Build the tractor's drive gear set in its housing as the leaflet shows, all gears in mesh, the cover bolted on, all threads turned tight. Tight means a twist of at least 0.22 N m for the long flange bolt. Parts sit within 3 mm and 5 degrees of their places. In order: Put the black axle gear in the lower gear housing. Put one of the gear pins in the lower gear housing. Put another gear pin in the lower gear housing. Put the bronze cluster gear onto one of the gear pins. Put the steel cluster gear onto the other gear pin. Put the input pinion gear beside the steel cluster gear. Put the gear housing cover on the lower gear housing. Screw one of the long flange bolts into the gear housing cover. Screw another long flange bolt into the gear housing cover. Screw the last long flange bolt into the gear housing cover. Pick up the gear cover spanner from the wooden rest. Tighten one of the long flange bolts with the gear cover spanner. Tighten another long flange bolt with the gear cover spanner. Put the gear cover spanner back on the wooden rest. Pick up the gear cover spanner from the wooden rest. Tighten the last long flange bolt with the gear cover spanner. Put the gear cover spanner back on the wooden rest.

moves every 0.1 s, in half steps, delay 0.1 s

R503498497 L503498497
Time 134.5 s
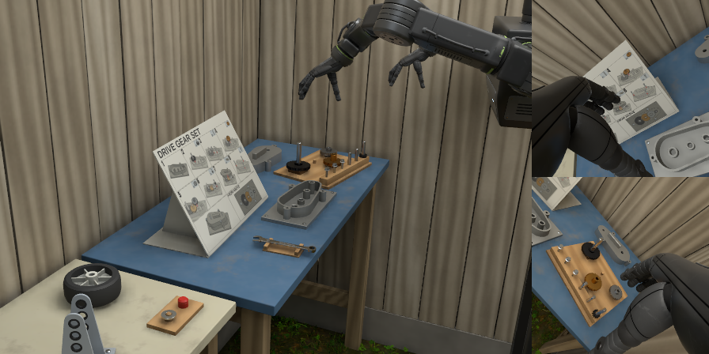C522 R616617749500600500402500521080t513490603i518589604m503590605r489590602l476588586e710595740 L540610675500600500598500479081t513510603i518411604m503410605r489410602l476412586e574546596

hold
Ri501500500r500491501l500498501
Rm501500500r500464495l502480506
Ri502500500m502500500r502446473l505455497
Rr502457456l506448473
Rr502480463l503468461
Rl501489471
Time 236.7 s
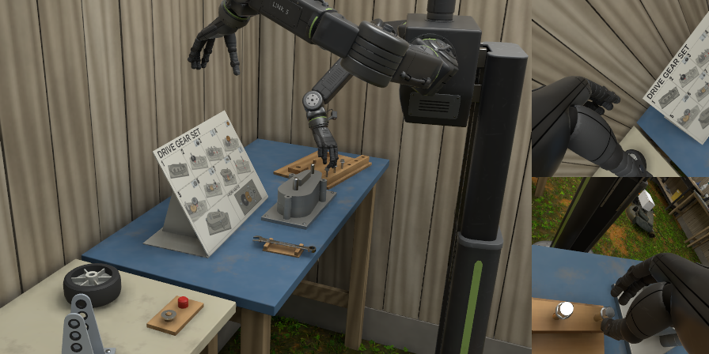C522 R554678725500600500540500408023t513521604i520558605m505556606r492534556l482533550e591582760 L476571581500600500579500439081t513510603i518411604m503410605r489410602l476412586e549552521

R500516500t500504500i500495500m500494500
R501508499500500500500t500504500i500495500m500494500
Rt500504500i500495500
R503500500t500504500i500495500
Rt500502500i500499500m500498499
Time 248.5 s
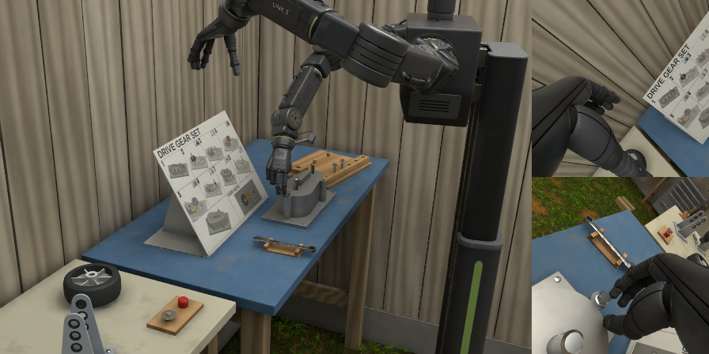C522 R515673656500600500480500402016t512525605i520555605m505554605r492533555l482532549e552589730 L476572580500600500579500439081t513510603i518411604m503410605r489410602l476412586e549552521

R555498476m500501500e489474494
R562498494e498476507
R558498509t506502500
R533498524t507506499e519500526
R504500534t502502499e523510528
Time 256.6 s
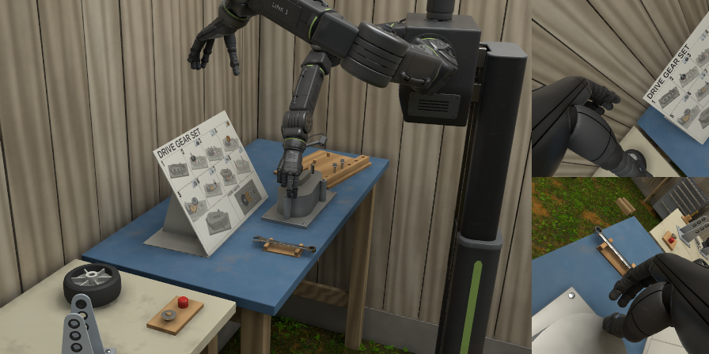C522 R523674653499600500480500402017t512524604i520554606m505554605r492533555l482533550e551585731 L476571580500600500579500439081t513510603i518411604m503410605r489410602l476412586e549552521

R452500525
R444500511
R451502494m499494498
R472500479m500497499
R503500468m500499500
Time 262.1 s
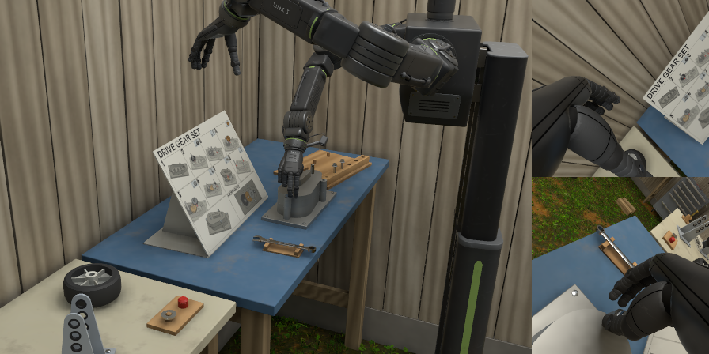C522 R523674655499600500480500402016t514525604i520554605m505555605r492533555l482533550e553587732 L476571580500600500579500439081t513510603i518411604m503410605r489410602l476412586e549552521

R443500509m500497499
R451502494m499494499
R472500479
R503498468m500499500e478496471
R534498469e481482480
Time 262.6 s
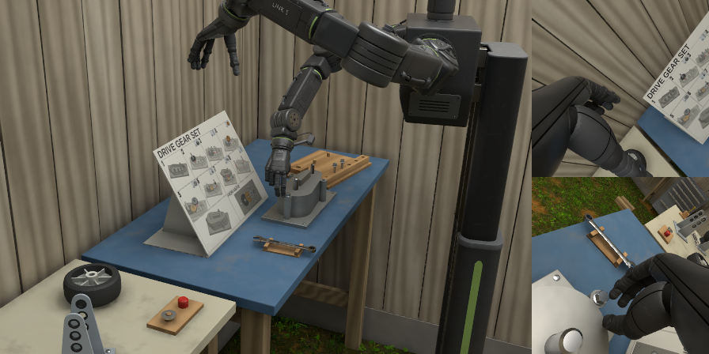C522 R514674656500600500480500402016t513525605i520554605m505554605r492533555l482533550e552590730 L476572580500600500579500439081t513510603i518411604m503410605r489410602l476412586e549552521

R555498476m500501500e486474491
R561498495
R559500511
R536498524t509505500e519500526
R506498533e523510528
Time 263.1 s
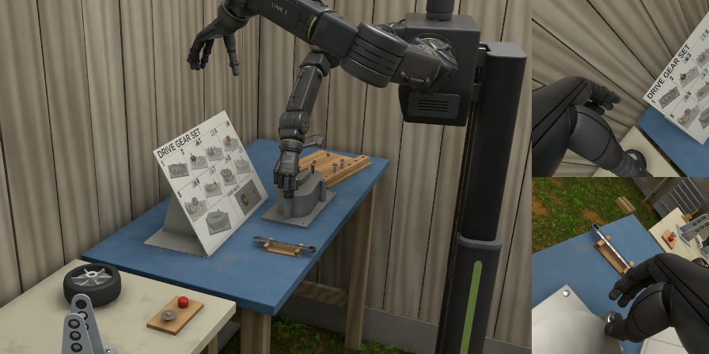C522 R520674652499600500480500402021t507520605i520554605m505554605r492533555l482533550e550586729 L476572580500600500579500439081t513510603i518411604m503410605r489410602l476412586e549552521

R473500533t501501500
R452500525
R444500511m500497499
R451500494m500494499
R472500479m500497499
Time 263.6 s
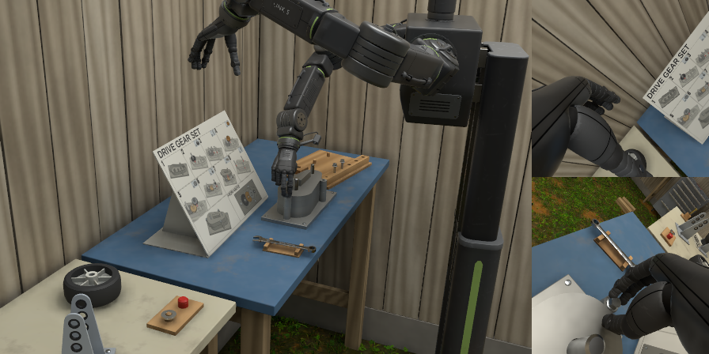C522 R518674657500600500480500402019t513525605i521558606m505556606r492533555l482533550e553588732 L476571580500600500579500439081t513510603i518411604m503410605r489410602l476412586e549552521

R501498469m500499500
R534498469m500501500e482484481
R553498475e488474492
R560498494
R558500509
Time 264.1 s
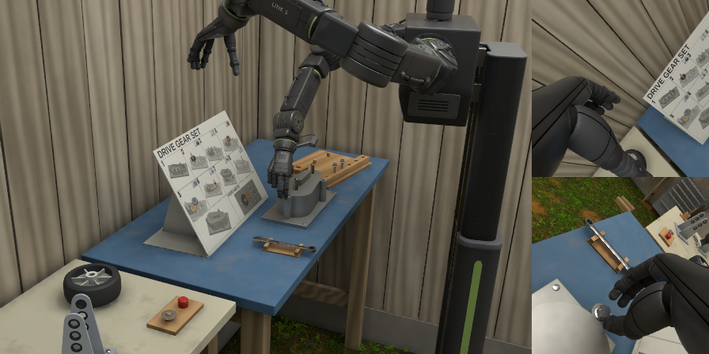C522 R516674653500600500480500402017t511524605i520554605m505554605r492533555l482533550e550587728 L476572580500600500579500439081t513510603i518411604m503410605r489410602l476412586e549552521

R536498524t508506499e519500526
R504498534e523510528
R473500533t501501500
R452500525t499499500
R444500511
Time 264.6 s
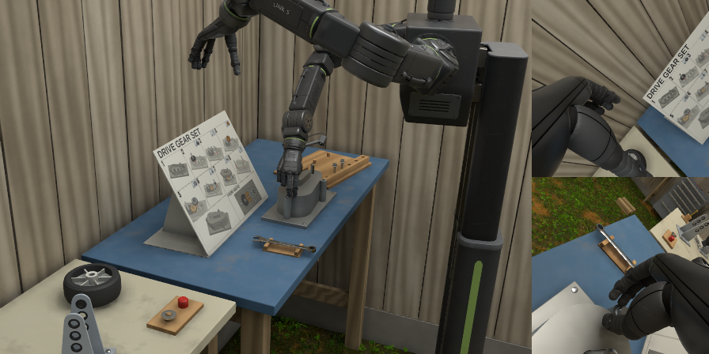C522 R522674656499600500480500402017t514525604i520554605m506557606r492533555l482533550e553587732 L476571580500600500579500439081t513510603i518411604m503410605r489410602l476412586e549552521

R451500494m499494498
R472500479m500497499
R501498469m500499500
R534498469e482484481
R555498476e488474492
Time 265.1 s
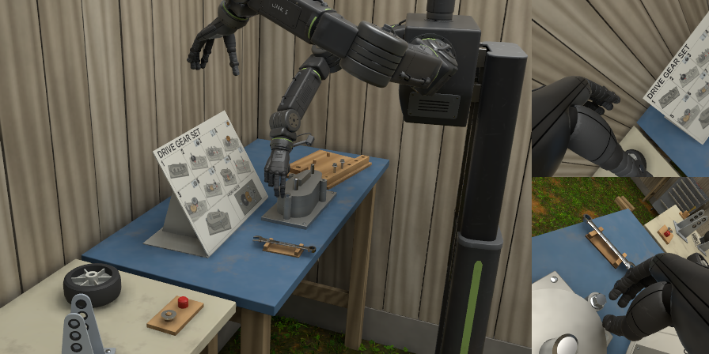C522 R514675655500600500480500402016t513525604i520554605m505554605r492533555l482533550e551589729 L476572581500600500579500439081t513510603i518411604m503410605r489410602l476412586e549552521

R560498494
R558498509
R536498524t508506500e519500526
R504498534e523510528
R473500533t501501500
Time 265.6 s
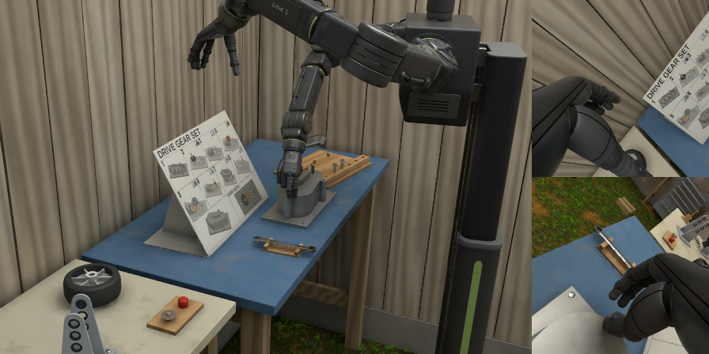C522 R523674653499600500480500402017t512524605i520554605m505554605r492533555l482533550e551586731 L476571580500600500579500439081t513510603i518411604m503410605r489410602l476412586e549552521

R452500525
R444500511t499499500
R448500497m499494498
R463500493
R482498492m500499500
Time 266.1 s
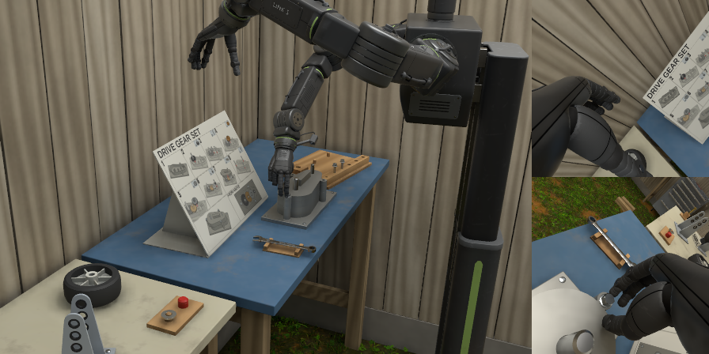C522 R516674657500600500480500402018t513524605i520557606m505554605r492533555l482533550e553589731 L476572580500600500579500439081t513510603i518411604m503410605r489410602l476412586e549552521

Rm500501500
hold
R503498500
hold
R503500500
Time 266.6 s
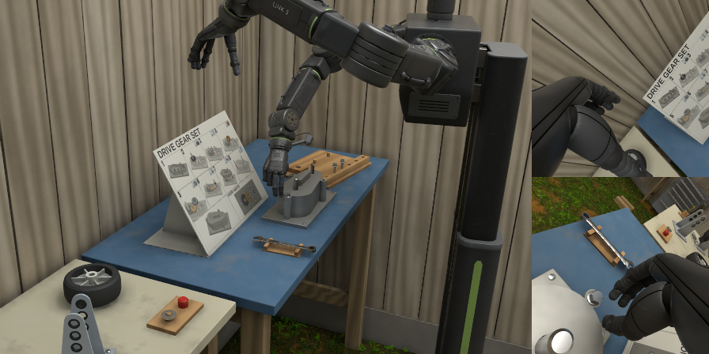C522 R513674656500600500480500402017t513524605i520554605m505554605r492533555l482533550e552590730 L476571580500600500579500439081t513510603i518411604m503410605r489410602l476412586e549552521

R512500489
R522498477
R541498473e486482488
R556498478e489476494
R561498495e498478507
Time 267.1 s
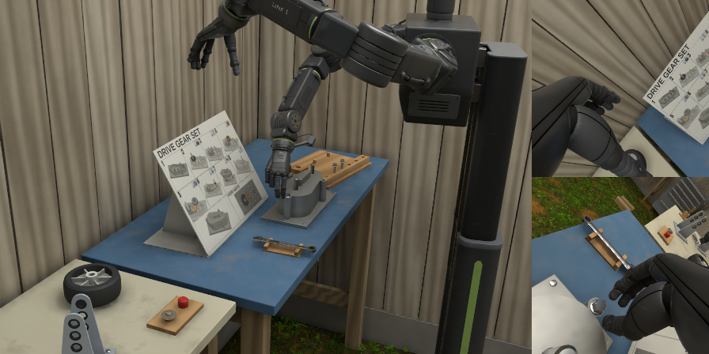C522 R515674654500600500480500402017t513524605i520554605m505554605r492533555l482533550e550589729 L476572580500600500579500439081t513510603i518411604m503410605r489410602l476412586e549552521

R559500511e508484517
R536498524t508506500
R506498533
R473500533t501501500
R450500525
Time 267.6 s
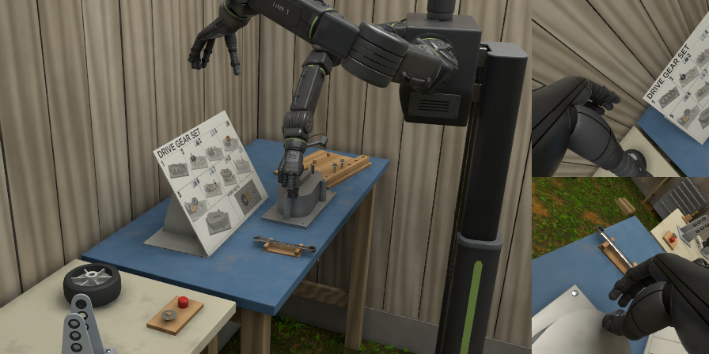C522 R523674655499600500480500402016t513525605i520554605m505554605r492533555l482533550e551585731 L476571580500600500579500439081t513510603i518411604m503410605r489410602l476412586e549552521

R443500509t499499500
R451498494m500493499
R472498479
R501498469m500499500
R534498469
